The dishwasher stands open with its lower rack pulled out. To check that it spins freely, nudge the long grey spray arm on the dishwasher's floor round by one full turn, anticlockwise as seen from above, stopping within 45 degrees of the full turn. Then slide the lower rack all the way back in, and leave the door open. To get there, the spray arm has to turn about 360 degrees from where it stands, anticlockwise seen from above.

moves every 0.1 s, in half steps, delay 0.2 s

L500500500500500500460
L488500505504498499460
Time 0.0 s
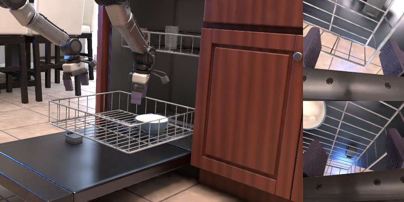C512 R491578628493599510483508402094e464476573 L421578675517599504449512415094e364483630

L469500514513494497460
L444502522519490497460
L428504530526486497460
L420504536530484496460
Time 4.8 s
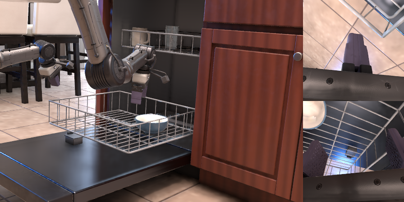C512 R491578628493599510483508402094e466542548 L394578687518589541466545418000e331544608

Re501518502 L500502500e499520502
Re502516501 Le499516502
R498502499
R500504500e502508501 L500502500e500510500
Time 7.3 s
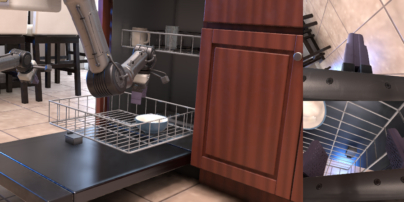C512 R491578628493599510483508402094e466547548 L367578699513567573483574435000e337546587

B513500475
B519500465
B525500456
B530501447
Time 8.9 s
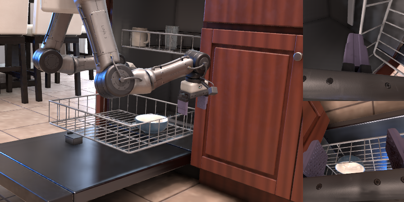C512 R543578589501599512421508439094e472547545 L499578724559567546444574463000e398546659

B525522441
B519520450
B515517458
B511513468
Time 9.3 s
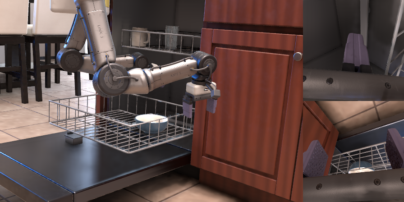C512 R546578580503599512413509451094e468547548 L523578721565567536439574472000e416546673

B508509478
B504505488
hold
hold
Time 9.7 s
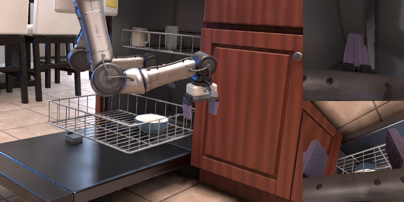C512 R546578577504599511410508458094e466547550 L533578718567567531437574476000e423546679

hold
hold
hold
hold
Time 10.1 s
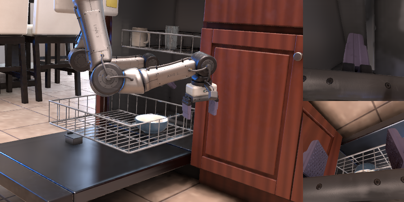C512 R545578577504599511410508458094e466547550 L532578718567567531437574476000e423546679

L514514516498496501500
L527530532495490503500
L540548544492488506500
L545562547491488512500
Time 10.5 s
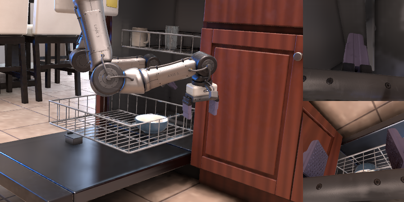C512 R545578576504599511410508458094e466547550 L535581721566568532437573473000e427548680

L543576547487486517500
L535586538484484521500e578514527
L526594528481484524500
L519598522479484525500
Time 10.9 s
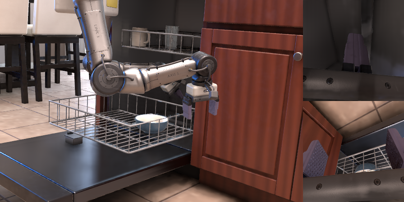C512 R546578577504599511410508458094e466547550 L544597731554578532433563460000e443551685

L517598515479484525500
L513596512479484525500
L510590509480482521500
L508582508483480518500e569490527
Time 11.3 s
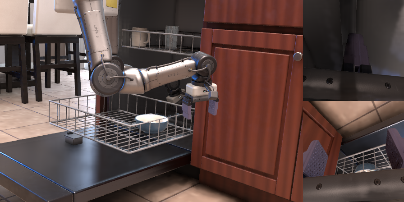C512 R546578577504599511410508458094e466547550 L548620735533592522429540442000e461552689

L504568507489482511500
L504552509492486506500
L505536512495490503500
L510518517498494499500
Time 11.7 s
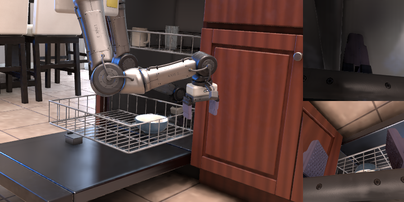C512 R546578577504599511410508458094e466547550 L549633736524595518434530431000e474550695

L514506525501498498500
L521502530503500495500
L530500529507500489500
L538498529512500485500
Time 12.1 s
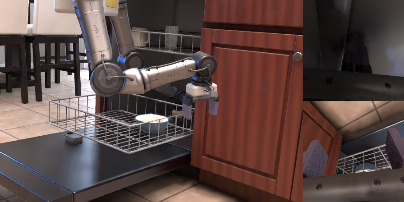C512 R546578576504599511410508458094e466547550 L552635741525595519436531430000e479548699

L537496531513500483500
L530496535513500483500
L518498542513500483500
L507498550513500483500
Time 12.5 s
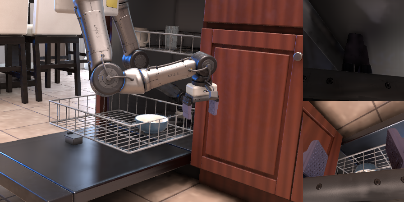C512 R546578577504599511410508458094e466547550 L560635749537588528441546433000e485546702

L494498554512500487500
L481500555509500490500
L468500549
L453502545
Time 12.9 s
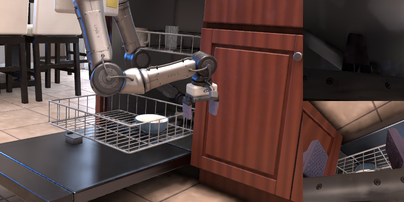C512 R546578576504599511410508458094e466547550 L560634758545582534446556437000e485545708

L448502540
L449502536499500502500
L450500524497500505500
L447500511491500510500e448506515
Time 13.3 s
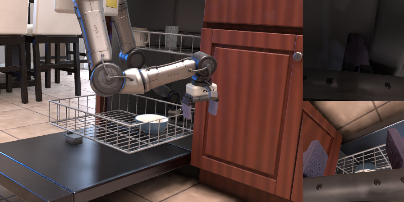C512 R545578577504599511410508458094e466547550 L549635767545582535446556437000e477546713

L447500496488500515500e450506509
L448502486487500517500e458506503
L458504472487500519500
L469504463485500519500
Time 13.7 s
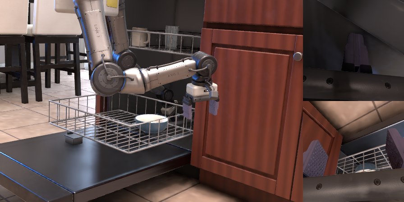C512 R546578577504599511410508458094e466547550 L538635767537589528441545433000e467547715

L483502454487500517500
L495502449488500515500
L508502448491500512500
L519500453494500509500
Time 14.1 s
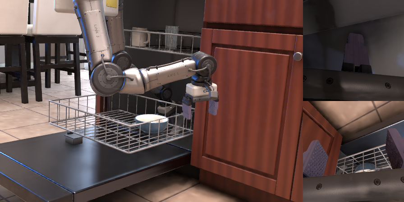C512 R546578577504599511410508458094e466547550 L534635757524595518436529429000e464548712

L524500463497500505500
L528500474
L526500482501500498500
L522500489
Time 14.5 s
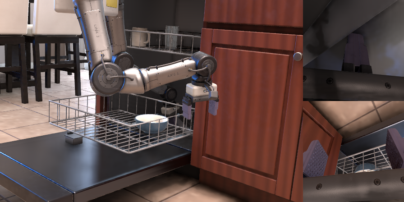C512 R545578577504599511410508458094e466547550 L538635750521596516435526429000e468549708

hold
hold
hold
hold
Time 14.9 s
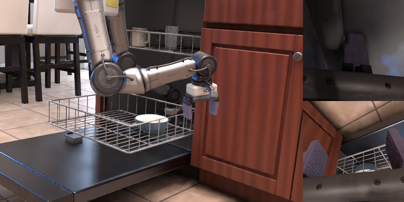C512 R545578576504599511410508458094e466547550 L541635748522596516435527429000e470549707

hold
hold
hold
hold
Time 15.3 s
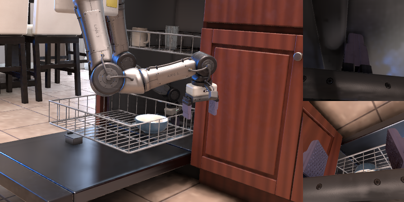C512 R546578577504599511410508458094e466547550 L541635749522596516435527429000e470549707

L495482495503500497500
L489458489506500493500
L484432481509502490500
L486412475510504484500e417510469
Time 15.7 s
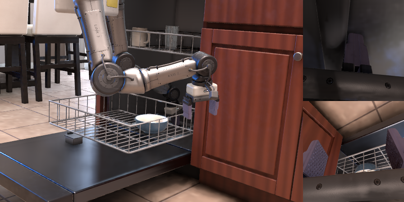C512 R546578577504599511410508458094e466547550 L540631748524595518436530429000e465550705

L487400472514506477500e412506466
L487396470517506474500e414502458
L483398462520506472500e417498449
L479402453520506472500e420492443
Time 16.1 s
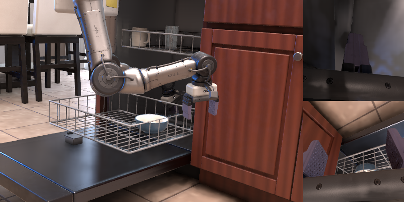C512 R546578577504599511410508458094e466547550 L537611742538588527439546435000e447551697

L472410441520506472500e420486435
L466418433517506474500e422482429
L460430427514506477500e425476426
L462442428511504482500e429472440
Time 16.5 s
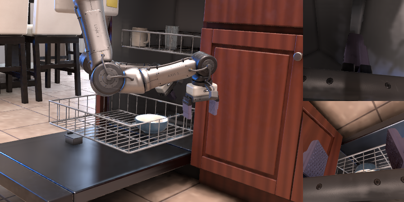C512 R546578577504599511410508458094e466547550 L530590729557573537448567447000e430549684

L477466454507502489500
L492488483
hold
hold
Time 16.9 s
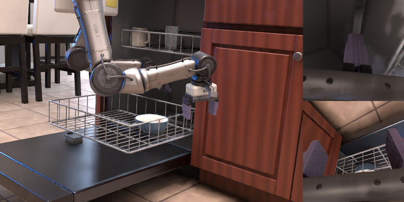C512 R545578576504599511410508458094e466547550 L526584721562568539452572450000e421545675

L502500501
hold
L497502495
hold
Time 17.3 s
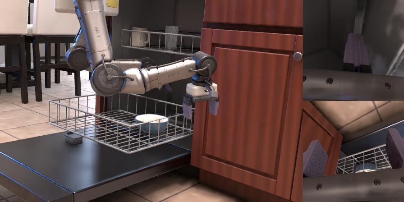C512 R546578577504599511410508458094e466547550 L526584721562568539452572450000e421545675

hold
hold
Le494500515
Le489500534
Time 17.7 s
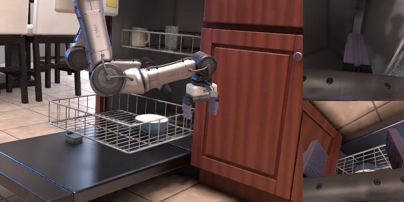C512 R546578577504599511410508458094e466547550 L526584721562568539452572450000e421545675

Le486500546
hold
hold
hold
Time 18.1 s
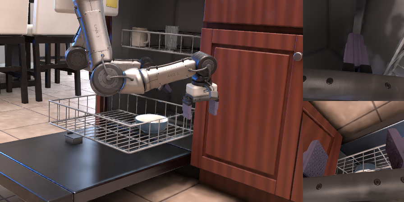C512 R545578577504599511410508458094e466547550 L526584721562568539452572450000e419545682

hold
hold
hold
B499498500
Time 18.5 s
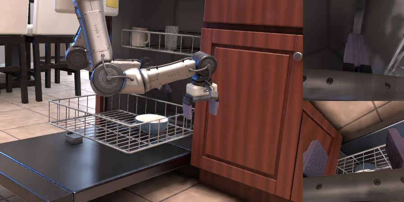C512 R546578576504599511410508458094e466547550 L526584720562568539452572450000e419545682

B496494500
B490486500
B483478500
B477470500
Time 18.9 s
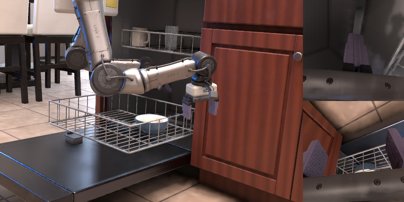C512 R545578575504599511410509458094e464547548 L525584719562568539452572450000e417545679

B472463500
B468456500
B464451501
B461448501
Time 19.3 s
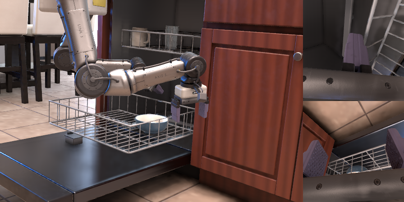C512 R531578561504599511410508458094e452547534 L511584705562568539452572450000e404545666

B459446500
L494502498 B458444500
B459444500
B459445500
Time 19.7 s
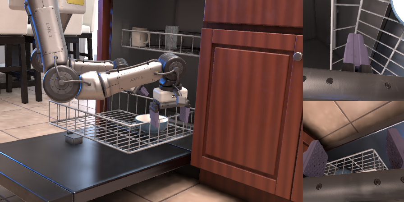C512 R512578540504599511410508458094e432547513 L492584684562568539452572450000e385545645

B461449500
B464452500
B468457500
B472462500
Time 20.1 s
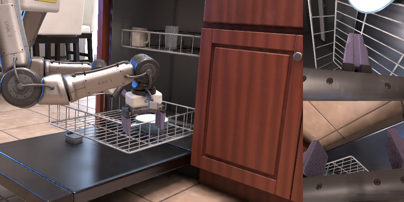C512 R493578518504599511410508458094e414547493 L473585662562568539452572450000e366545624

B477469501
B482477501
B489485500
B495493500
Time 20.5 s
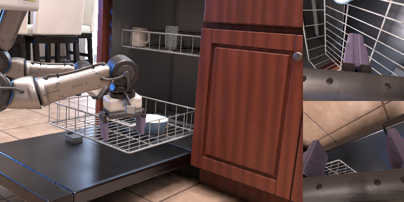C512 R481578506504599511410508457094e402547480 L461585649562568539452572450000e354545611

hold
hold
hold
hold
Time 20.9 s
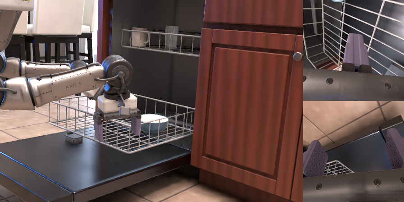C512 R480578505504599511410508457094e401547479 L460584649562568539452572450000e353545610

hold
hold
hold
hold
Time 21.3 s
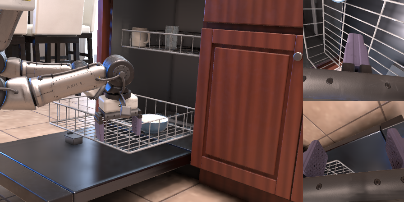C512 R480578505504599511410508457094e401547479 L460584649562568539452572450000e353545610

hold
hold
L474500472494498509500
L454500448488496515500e471484467
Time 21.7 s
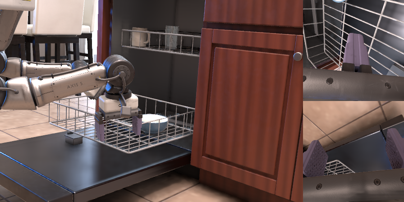C512 R480578505504599511410508457094e401547479 L460584649562569539452572450000e353545610

L448502440487496517500e463482482
L452506448490496516500e467484493
L456506455490496516500e470484496
L458508456490496516500e472484505
